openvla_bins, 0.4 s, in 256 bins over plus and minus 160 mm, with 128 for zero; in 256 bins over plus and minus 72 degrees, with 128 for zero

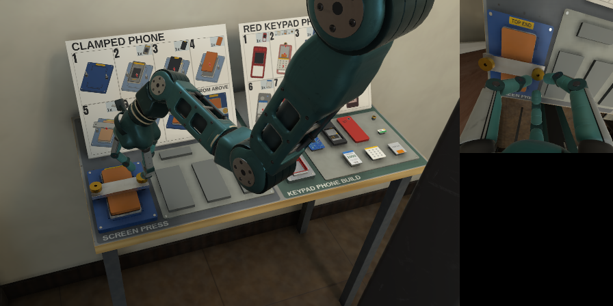R -209 32 1049, -9 71 70, 100 3 9, 26, tips 0 -18 151, 20 11 153, -20 11 152. Base. Camera 818, 7 -74 -67

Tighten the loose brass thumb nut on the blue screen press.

127 130 97 151 97 137 125 128 110 129 142 136 128 114 136 128 128 128 128
